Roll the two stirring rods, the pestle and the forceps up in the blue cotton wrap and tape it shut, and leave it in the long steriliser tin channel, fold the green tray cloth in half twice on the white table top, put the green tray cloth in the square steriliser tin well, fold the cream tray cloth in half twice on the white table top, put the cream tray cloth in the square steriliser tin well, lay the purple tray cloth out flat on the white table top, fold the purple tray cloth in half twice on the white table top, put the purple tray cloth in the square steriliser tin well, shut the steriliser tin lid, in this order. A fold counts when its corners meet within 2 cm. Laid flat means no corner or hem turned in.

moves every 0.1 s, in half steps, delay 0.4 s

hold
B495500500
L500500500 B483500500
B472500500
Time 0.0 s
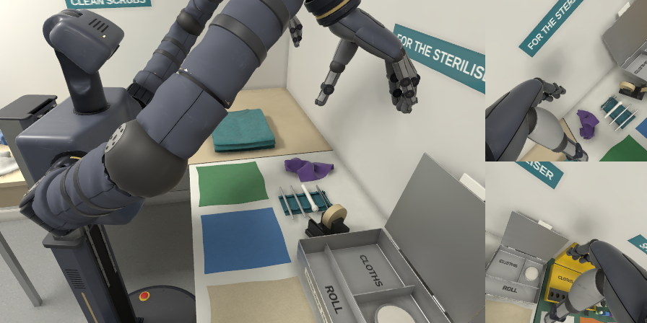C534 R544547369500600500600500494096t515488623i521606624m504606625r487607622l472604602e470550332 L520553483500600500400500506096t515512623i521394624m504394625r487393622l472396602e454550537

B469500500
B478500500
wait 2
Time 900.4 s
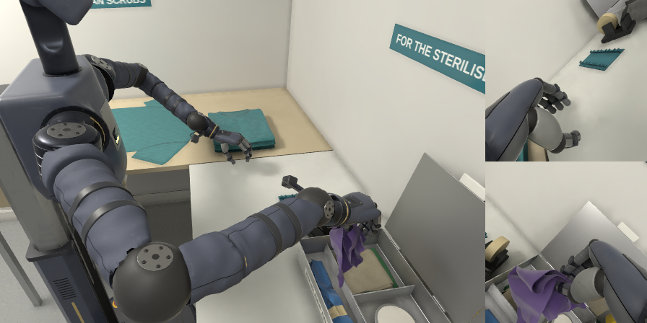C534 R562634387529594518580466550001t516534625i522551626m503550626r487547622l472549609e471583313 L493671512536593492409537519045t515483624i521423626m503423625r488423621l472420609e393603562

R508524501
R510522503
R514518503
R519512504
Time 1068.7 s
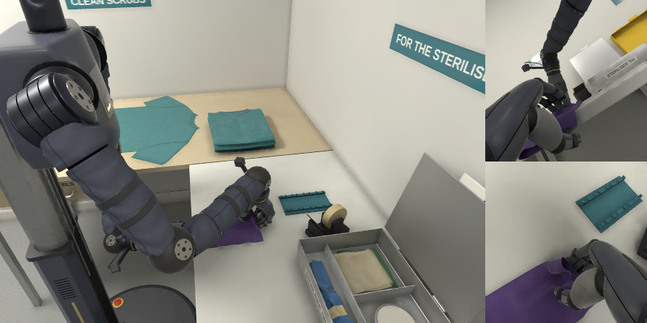C534 R500681441452588498572541556026t515526624i521567625m504567626r487568621l472570610e462624362 L454688419586550500450586500050t515486624i521421625m504421625r488420622l472418609e382638481

L512498501
L508496501
L504494500
L500492498
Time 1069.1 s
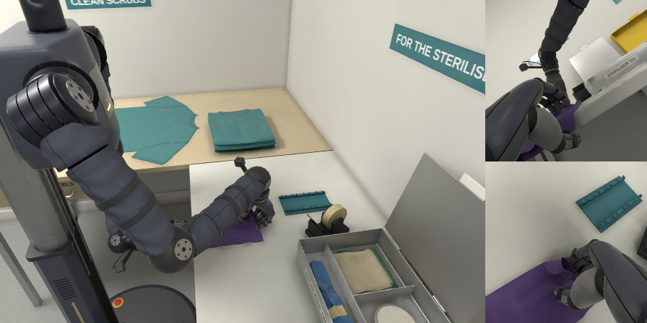C534 R500681441452588498572541556026t515526624i521567625m504567626r487568621l472570610e462624362 L458688419586550500450586500050t515486624i521421625m504421625r488420622l472418609e384638481

L498490500
L498488500
L498488500
L498490500
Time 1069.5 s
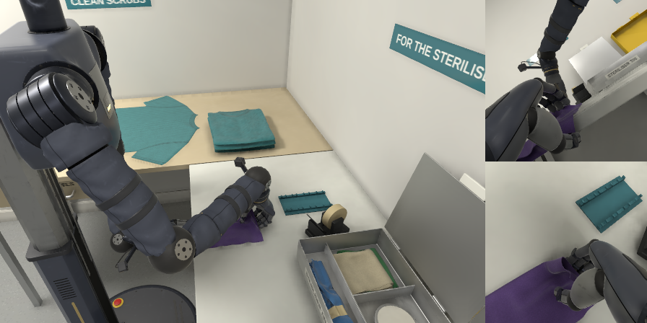C534 R500681441452588498572541556026t515526624i521567625m504567626r487568621l472570610e462624362 L459687419586550500450586500050t515486624i521421625m504421625r488420622l472418609e385638481

L498488500
L498488500
L498488498
L498490498
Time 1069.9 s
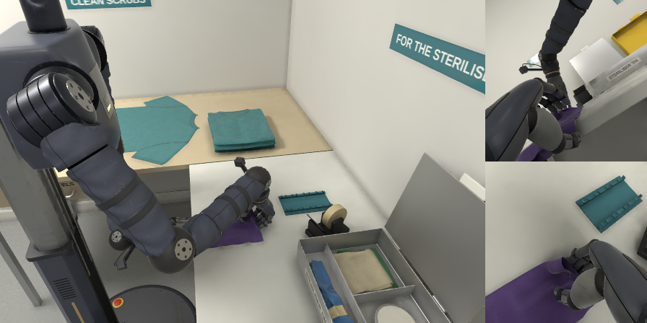C534 R500681441452588498572541556026t515526624i521567625m504567626r487568621l472570610e462624362 L459684419586550500450586500050t515486624i521421625m504421625r488420622l472418609e384638483

L500494500
hold
hold
Lt500495500i500505500m500505500r500505500l500505500
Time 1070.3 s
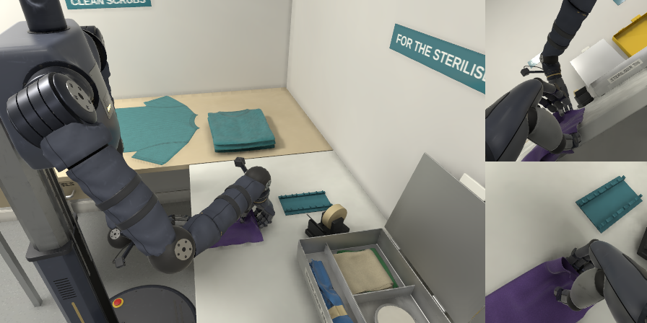C534 R500681441452588498572541556026t515526624i521567625m504567626r487568621l472570610e462624362 L459682418586550500450586500050t515486624i521421625m504421625r488420622l472418609e383638485

hold
Lt500495500i500505500m500505500r500505500l500505500
Lt500496500i500505500m500505500r500505500l500505500
Lt500496500i500505500m500505500r500505500l500505500
Li500505500m500505500r500505500l500505500
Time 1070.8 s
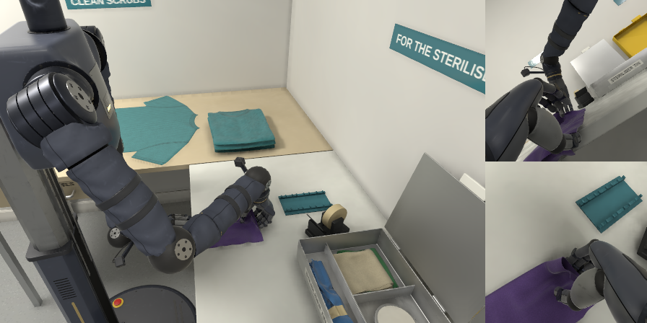C534 R500681441452588498572541556026t515526624i521567625m504567626r487568621l472570610e462624362 L459681418586550500450586500048t515485624i521422625m504422625r488421622l472419609e383638485

Lt500496500i500505500m500505500r500505500l500505500
Lt500496500i500505500m500505500r500505500l500505500
L500498500t500495500i500505500m500505500r500505500l500505500
Lt500495500i500505500m500505500r500505500l500505500
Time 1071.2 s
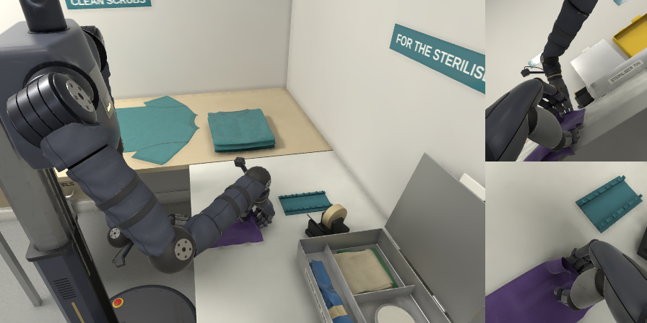C534 R500681441452588498572541556026t515526624i521567625m504567626r487568621l472570610e462624362 L459681418586550500450586500036t515479624i521429625m504429625r488428622l472427609e383638485

Lt500494500i500505500m500505500r500505500l500505500
Lt500493500i500505500m500505500r500505500l500505500
Lt500492499i500505500m500505500r500505500l500505500
Lt500491499i500505500m500505500r500505500l500505500
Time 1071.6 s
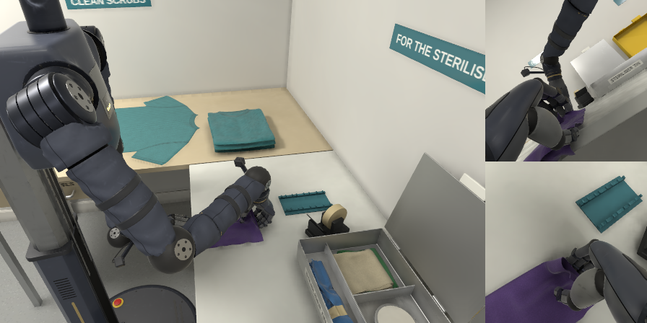C534 R500681441452588498572541556026t515526624i521567625m504567626r487568621l472570610e462624362 L459681418586550500450586500027t515477625i521435625m504435625r488434622l472433609e383638485

Lt500490499i500505500m500505500r500505500l501505500
Li500506500m500505500r500505500l501505500
Lt500490499i500506500m500505500r500505500l500505500
Lt500495499i500506500m500505500r500505500l500505500
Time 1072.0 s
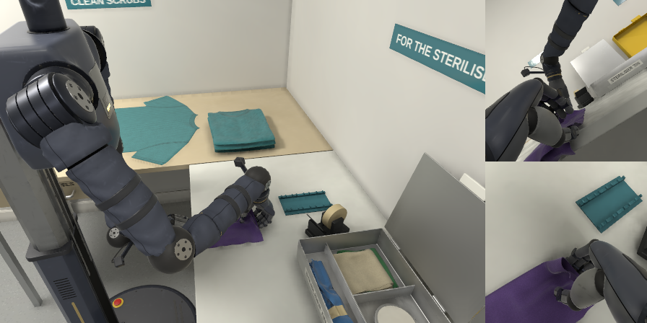C534 R500681441452588498572541556026t515526624i521567625m504567626r487568621l472570610e461624362 L458681418586551500449586500019t515475625i521441626m504441625r488440622l472439609e383638485

Lt500496499i500506499m500505500r500506500l500505500
Lt500498499i500503499r500506500l500504500
Lt500492498i500503499m500500499
L498500500t501488497i500504499m500500499
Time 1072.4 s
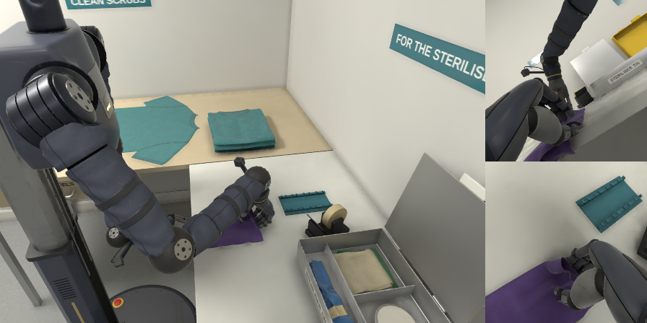C534 R500681441452588498572541556026t515526624i521567625m504567626r487568621l472570610e461624362 L458681418586551500449586500010t515472626i521447626m504447625r488446622l472445609e383638485

Lm500500499
L498502500i499505498
L498502500500500502500
Li499506498
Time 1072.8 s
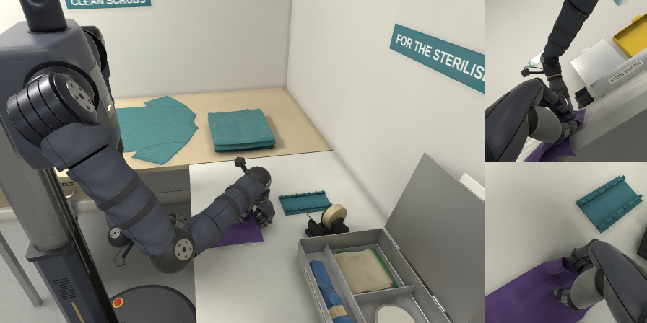C534 R500681441452588498572541556026t515526624i521567625m504567626r487568621l472570610e462624362 L459681418586550500450586500000t515466624i521451625m504451625r488453622l472450609e383638485

L498502500500500502500
hold
L498500500500500502500t501492498m500501500
hold
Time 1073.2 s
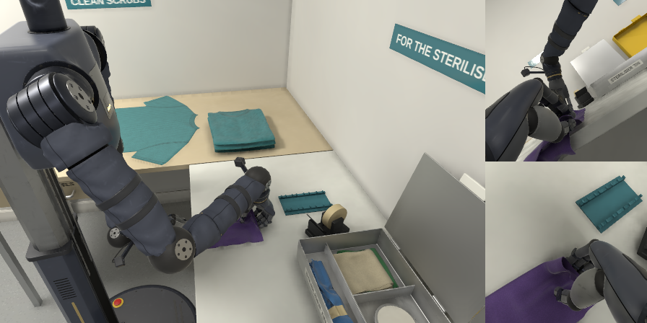C534 R500681441452588498572541556026t515526624i521567625m504567626r487568621l472570610e462624362 L459681418586551500449586500000t515463624i521450625m504451625r488453622l472451609e383638485

L498502502498500502500t501491498
L498502502498500504500i499507497m500502499
hold
L500500498
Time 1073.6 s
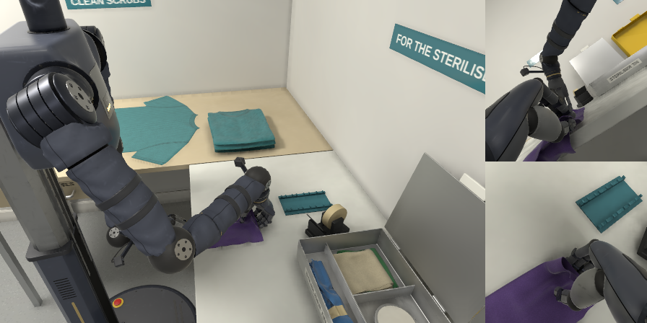C534 R500681441452588498572541556026t515526624i521567625m504567626r487568621l472570610e462624362 L458682418585552500448585500000t515463624i522451625m504451625r488453622l472451609e383638485

L500502498500500502500
L498502500
L498502500500500502500
L498500500500500502500
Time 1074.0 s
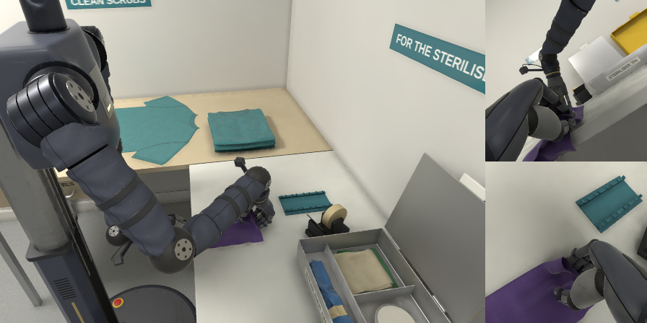C534 R500681441452588498572541556026t515526624i521567625m504567626r487568621l472570610e462624362 L458682419584554499446584500000t515462624i522450626m504451625r488453622l472451609e382638486

L498500500500500502500
L498502500500500502500
L498502500500500502500
L498502502500500502500
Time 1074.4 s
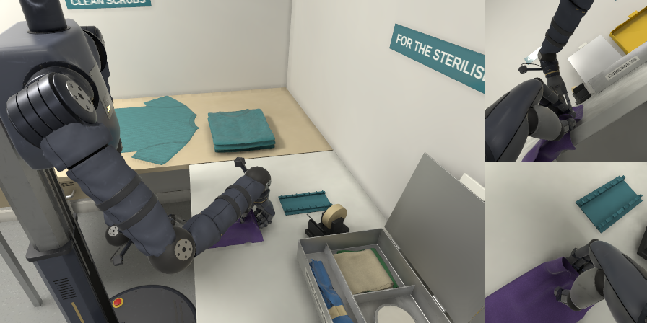C534 R500681441452588498572541556026t515526624i521567625m504567626r487568621l472570610e462624362 L457683419584555499445584500000t515462624i522449626m504451625r488453622l472451609e382638486

L498500502500500502500
L498500500500500502500
L498502500500500502500
L498502500500500502500
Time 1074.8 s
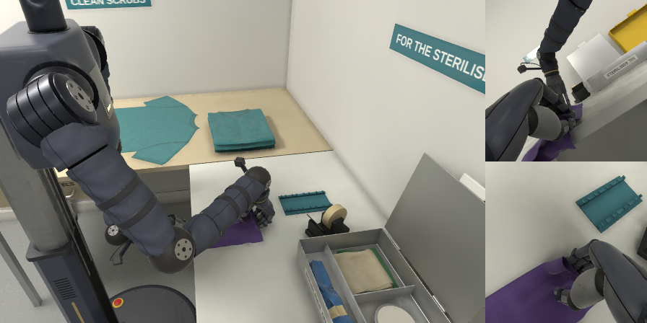C534 R500681441452588498572541556026t515526624i521567625m504567626r487568621l472570610e462624362 L457683419583556500444583500000t515462624i522449626m504451625r488453622l472451609e381638486

L498502500500500502500
L500502500500500502500
L500500500500500502500
hold
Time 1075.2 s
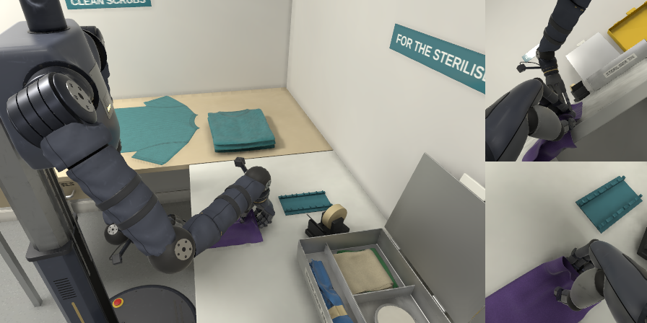C534 R500681441452588498572541556026t515526624i521567625m504567626r487568621l472570610e462624362 L457683419582557500443582500000t515462624i522449626m504451625r488453622l472451609e381638487

hold
hold
hold
hold
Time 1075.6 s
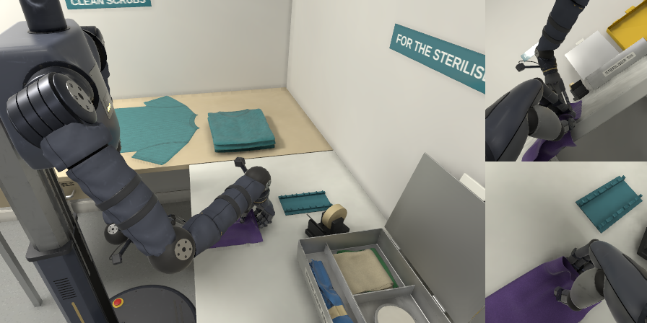C534 R500681441452588498572541556026t515526624i521567625m504567626r487568621l472570610e462624362 L457683419581559500441581500000t515462624i522450626m504451625r488453622l472451609e380638487

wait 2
L498492504500500502500
L499484508
L499480510498500502500
L499480510498500502500
L499480510500500504500
L501480512
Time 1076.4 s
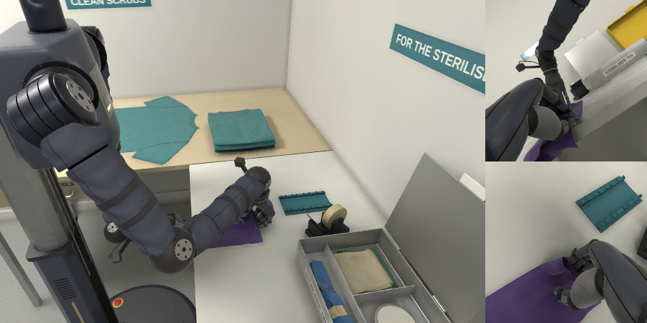C534 R500681441452588498572541556026t515526624i521567625m504567626r487568621l472570610e462624362 L456682419580560500440580500000t515462624i522450626m504451625r488453622l472451609e380638488

L501482514
L499482512500500502500
L499484514
L499484514500500502500
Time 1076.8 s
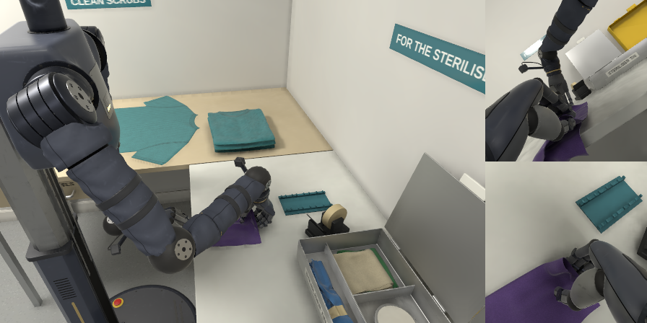C534 R500681441452588498572541556026t515526624i521567625m504567626r487568621l472570610e462624362 L456678422579562500438579500000t515462624i522450626m504451625r488453622l472451609e378637492

L499484514500500502500
L500484516
L500484516500500502500
L498484516
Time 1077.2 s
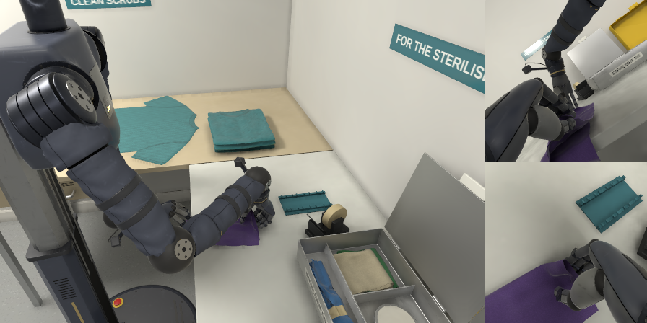C534 R500681441452588498572541556026t515526624i521567625m504567626r487568621l472570610e462624362 L456674425578563500437578500000t515462624i522450626m504451625r488453622l472451609e376637496

L498486516498500502500e498496520
L500488518498498504500e500494520
L500488518
L500488518500500502500
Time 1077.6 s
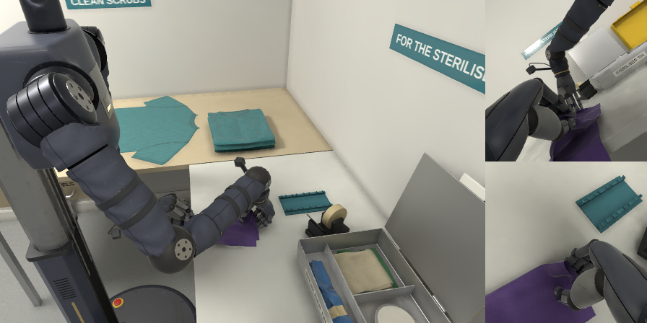C534 R500681441452588498572541556026t515526624i521567625m504567626r487568621l472570610e462624362 L456671428577564500436577500000t515462624i522450626m504451625r488453622l472451609e375636500

L500488518
L500488516500500502500
L499494510
hold
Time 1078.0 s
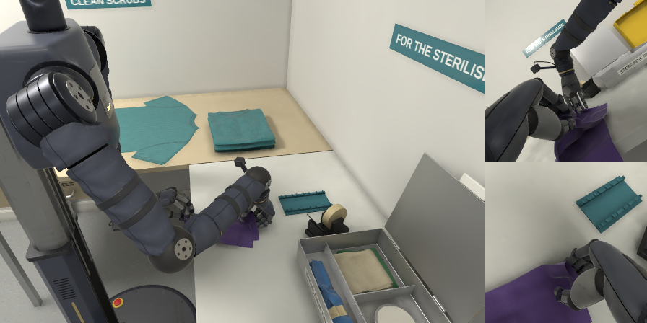C534 R500681441452588498572541556026t515526624i521567625m504567626r487568621l472570610e462624362 L456668432575566500434575500000t515462624i522450626m504451625r488453622l472451609e374635504

hold
hold
hold
hold
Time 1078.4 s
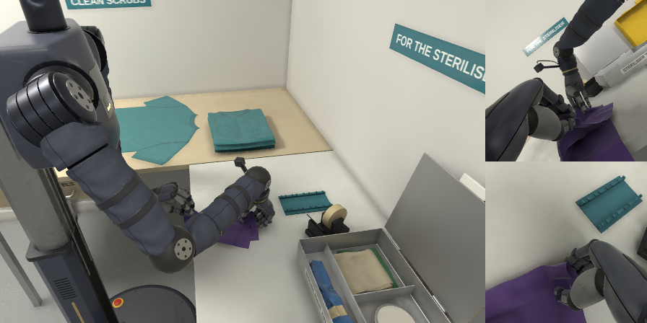C534 R500681441452588498572541556026t515526624i521567625m504567626r487568621l472570610e461624362 L456666435575567500433575500000t515462624i522450626m504451625r488453622l472451609e373633508

R502500500500500496500
R504498500499500494500
R504498500501502494500 L500502500
R504498502501502494500 L502502500
R504498502499502494500
R504498502499502494500
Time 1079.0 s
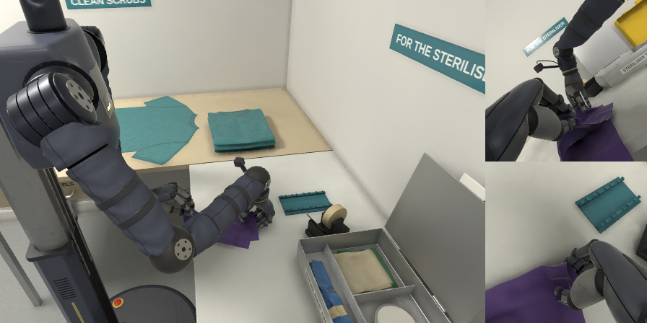C534 R501681441454589498573540556026t515526624i521567625m504567626r487568621l472570610e461624362 L456666435575567500433575500000t515462624i522450626m504451625r488453622l472451609e373633508

R504500500501502494500
R504500500501500494500 L500500498
R504498500499500494500 L502502498
R504498500499502494500
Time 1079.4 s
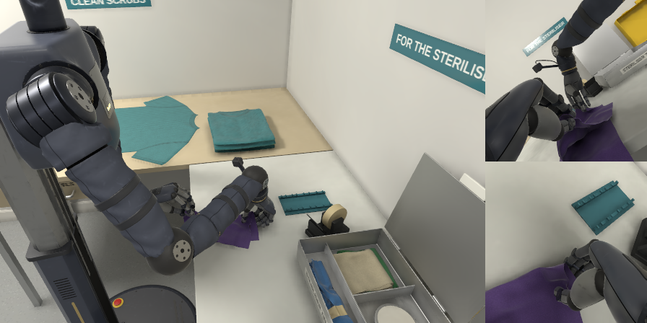C534 R502680442458591499575536555026t515526624i521567625m504567626r487568621l472570610e461625361 L456667435575567500433575500000t515462624i522450626m504451625r488453622l472451609e373633508

R504498502501502494500
R504498502501502494500
R504498500499502494500 L500500500
R504500500499502494500
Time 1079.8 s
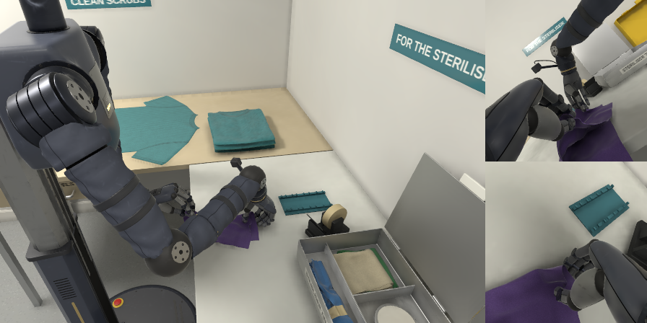C534 R503680441462592499577532554026t515526624i521567625m504567626r487568621l472570610e460625360 L456667435575567500433575500000t515462624i522450626m504451625r488453622l472451609e373634507

R506500499501502494500 L502502500
R504498500501502494500
R504498500499502494500
R504498500499500492500 L500500498
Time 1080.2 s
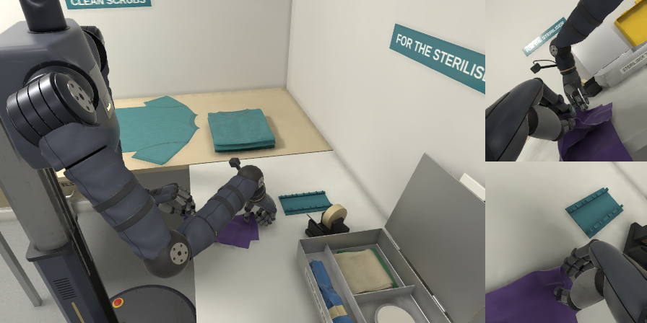C534 R504680442466594500580529553026t515526624i521567625m504567626r487568621l472570610e459625360 L456667435575567500433575500000t515462624i522450626m504451625r488453622l472451609e373634507

R504498502501502492500
R504498500501504494500 L502502500
R504496496499506492500 L502502500
R503494490497510492500 L502502500
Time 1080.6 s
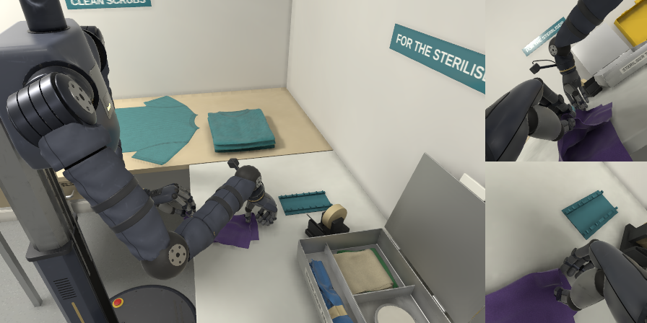C534 R505680442471596501582525552026t515526624i521567625m504567626r487568621l472570610e459625359 L457667435575567500433575500000t515462624i522450626m504451625r488453622l472451609e374634507

R501492488497514492500 L502502498
R501490488499514492500
R501494492499508494500
L500500500
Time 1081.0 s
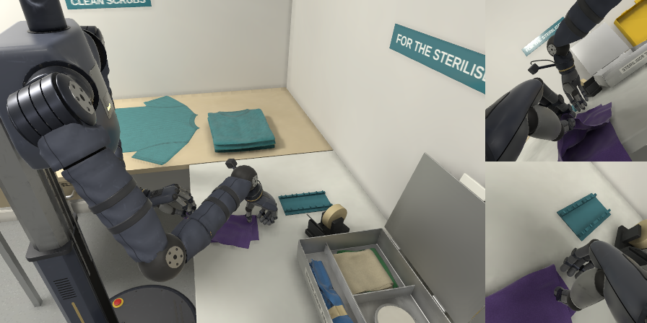C534 R507679441477597501585520549026t515526624i521567625m504567626r487568621l472570610e457626358 L457668434575567500433575500000t515462624i522450626m504451625r488453622l472451609e374634507

R500500500500500500500
hold
hold
hold
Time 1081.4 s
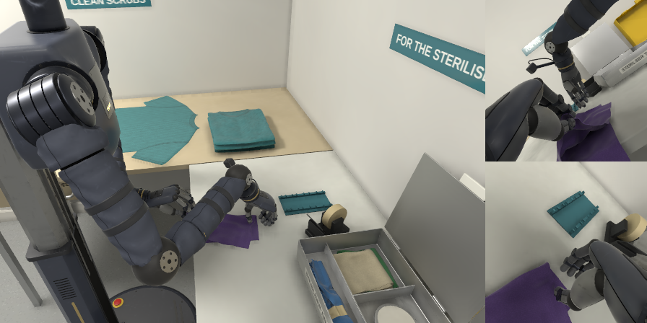C534 R507678439482598502589516542026t515526624i521567625m504567626r487568621l472570610e455627357 L457668434575567500433575500000t515462624i522450626m504451625r488453622l472451609e374634507

R500496496500506496500 L502500500
R501492490499514494500 L502502498
R501490488497516492500 L502502498
R501490486497514492500 L502502498
R501490488499514492500
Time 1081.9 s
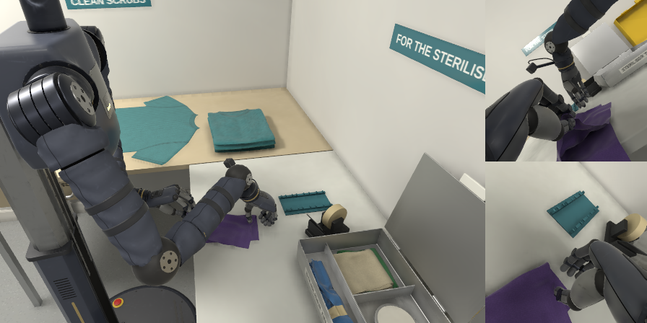C534 R507678439481598502589516542026t515526624i521567625m504567626r487568621l472570610e455627357 L457668434575567500433575500000t515462624i522450626m504451625r488453622l472451609e374634507

R501492486499516492500e491504493 L502502500
R499494488497516492500 L502502498
R499494486497516492500 L502502498
R495496486499516494500
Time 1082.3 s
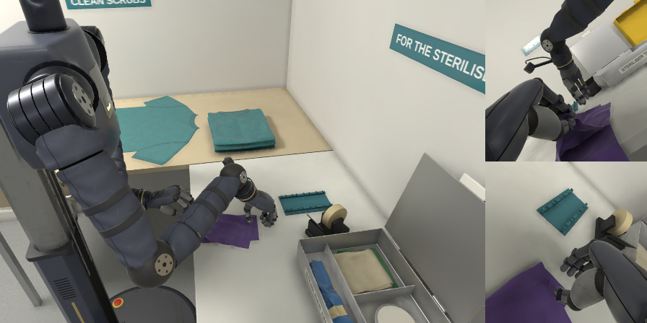C534 R507676436487599503594511532026t515526624i521567625m504567626r487568621l472570610e452628356 L458668434575567500433575500000t515462624i522450626m504451625r488453622l472451609e374634506

R491500487498516496500 L502500500
R491504487498516498500
R491506487498516498500 L502502500
R488506485498518498500
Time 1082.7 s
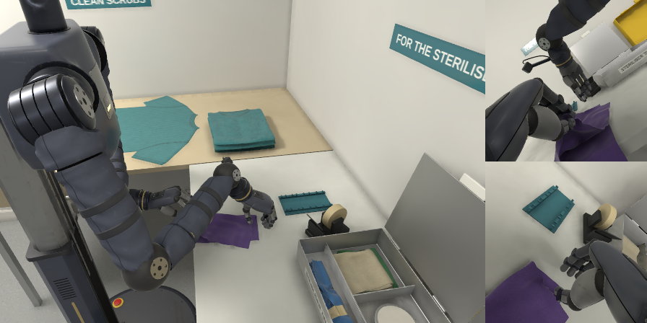C534 R508674433493600503598506520026t515526624i521567625m504567626r487568621l472570610e449629355 L458669433575567500433575500000t515462624i522450626m504451625r488453622l472451609e375635506

R488504485498518498500 L500500498
R488506485498516498500 L500500498
R489506487500516498500
R489504487500516498500
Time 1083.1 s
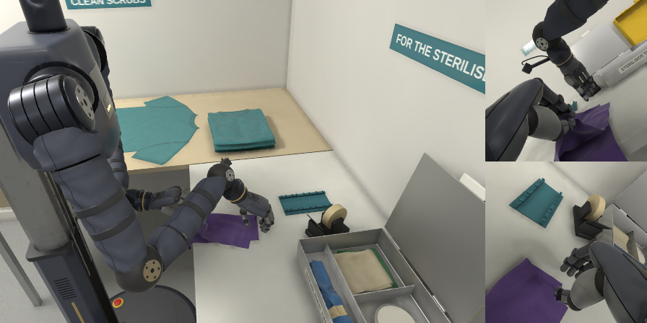C534 R506675430496600502600504508026t515526624i521567625m504567626r487568621l472570610e445631355 L459669433575567500433575500000t515462624i522450626m504451625r488453622l472451609e375635505

R488504485498518498500 L502502498
R490506485498518498500
R491506487498516498500
R489504487498516498500 L500500500
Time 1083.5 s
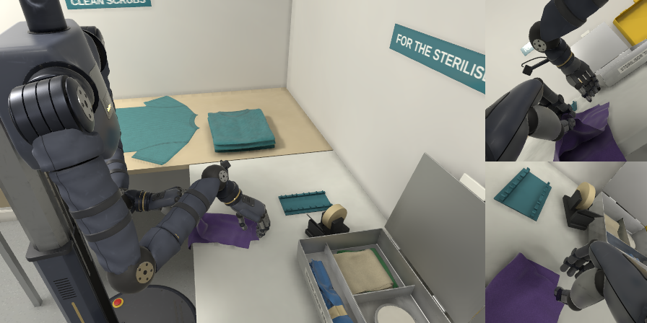C534 R503676427498600502600503495026t515526624i521567625m504567626r487568621l472570610e441632356 L459669433575567500433575500000t515462624i522450626m504451625r488453622l472451609e375635505

R488504485498516498500 L502502500
R491504489500514500500
R493504493500510500500
R498502496e502498500
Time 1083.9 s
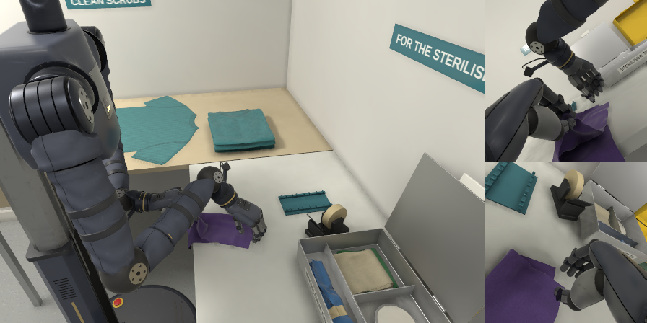C534 R501677424499600501598501482026t515526624i521567625m504567626r487568621l472570610e437634357 L459669433575567500433575500000t515462624i522450626m504451625r488453622l472451609e375635505

R500502498498502500500
R500500500
hold
hold
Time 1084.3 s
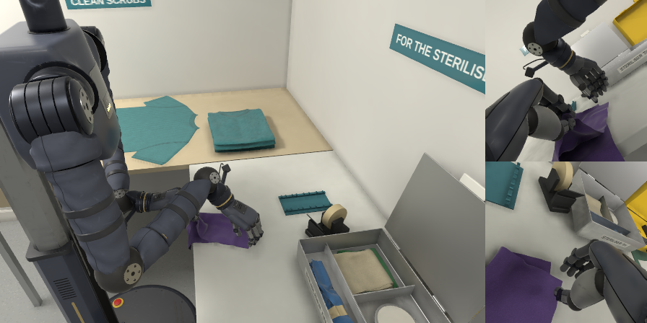C534 R499678421500600501596500471026t515526624i521567625m504567626r487568621l472570610e434635358 L459670433575567500433575500000t515462624i522450626m504451625r488453622l472451609e376635505

hold
R498502500500496500500t500494500i500506500m500506500r500506500l500506500
R498504498500494500500
R496504498500492500500t500495500
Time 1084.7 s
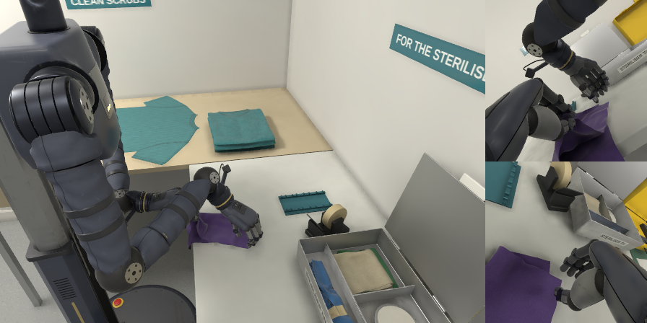C534 R499678421500600500596500471026t515526624i521567625m504567626r487568621l472570610e435634358 L459670433575567500433575500000t515462624i522450626m504451625r488453622l472451609e376635505

R496504500502492498500
R496506498500492498500
R496506498500492500500
R496504500500492500500
R496504500500492500500
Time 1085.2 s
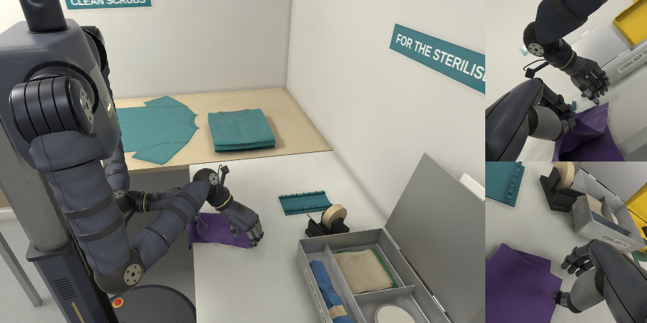C534 R498679421500600500597500474037t515521624i521573625m504573626r487573621l472576610e434634357 L459670433575567500433575500000t515462624i522450626m504451625r488453622l472451609e376635505

R494506499500492500500
R494506499500492498500
R496504500500492498500
R496504500500492500500
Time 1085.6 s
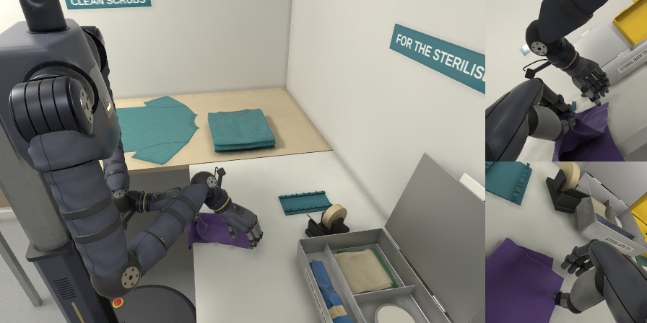C534 R497680421501600500598499480038t515520624i521573625m504573626r487574621l472576610e434633354 L459670433575567500433575500000t515462624i522450626m504451625r488453622l472451609e376635505

R496506500500492500500
R496506500500492500500
R498508498500494500500
R498510498
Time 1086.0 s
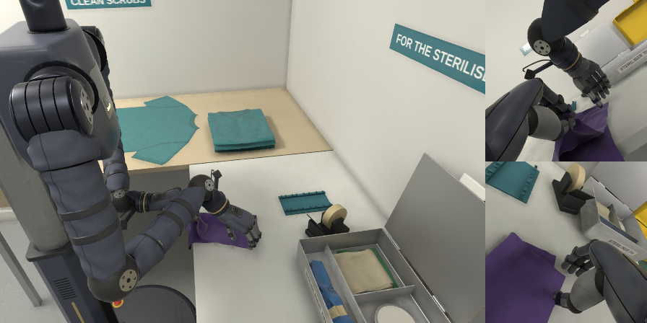C534 R496681421502600500599498487038t515520624i521573625m504573626r487574621l472576610e434633352 L459670433575567500433575500000t515462624i522450626m504451625r488453622l472451609e376635505

R498510500
R500508502
R500508502
R500506500
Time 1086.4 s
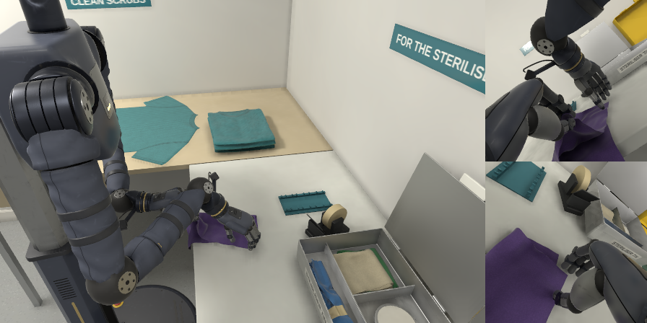C534 R496682421502600500600498492038t515520624i521573625m504573626r487574621l472576610e434632350 L459670433575567500433575500000t515462624i522450626m504451625r488453622l472451609e376635505

hold
R500506498
Rt501500501
hold
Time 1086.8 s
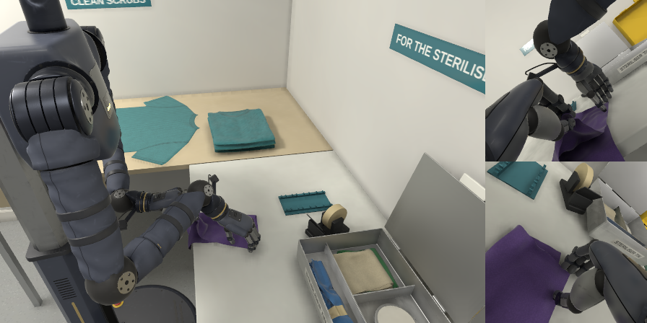C534 R496684421502600500600498492038t514520624i521573625m504573626r487574621l472576610e433632350 L459670433575567500433575500000t515462624i522450626m504451625r488453622l472451609e376635505

hold
Rt501505500i500495500m500494500r500496500l500496500
Rt501506500
Ri500495500m500494500r500496500l500496500 L500500500500500502500
Rt501506500i500495500m500494500r500496500l500495500
Rt500506500i500495500m500494500r500496500l500495500 L502500500
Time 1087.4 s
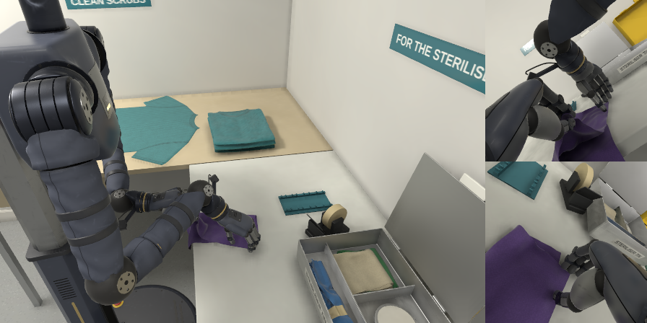C534 R495684421501600500600499492038t514520625i521573625m504573626r487574621l472576610e433632350 L459670433575567500433575500000t515462624i522450626m504451625r488453622l472451609e376635505

Ri500495500m500494500r500496500l500494500
Rt500506500i500495500m500494500r500496500l500494500
Rt500506500i500495500m500494500r500496500l500494500
Rt501506500i500495500m500494500r500496500l501494500
